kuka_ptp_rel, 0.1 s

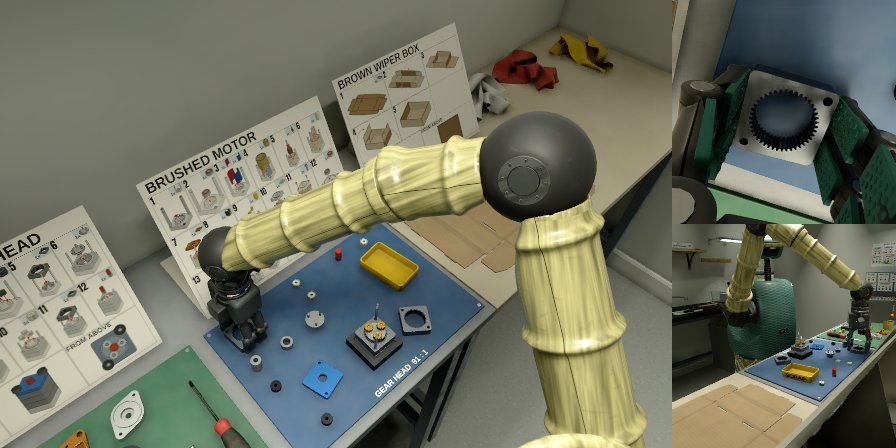R joints 144 1 39 104 -30 -50 119, 652 96 23, 1 0 -100, -91 -41 -1, 56. Torso joints 448. Camera 113 147 890, 61 -28 -74, -40 -92 1

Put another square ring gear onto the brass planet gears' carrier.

PTP_REL {A1 0.12, A2 0.35, A3 0.32, A4 -0.09, A5 -0.18, A6 -0.52, A7 0.12}
GRIP(48.7)
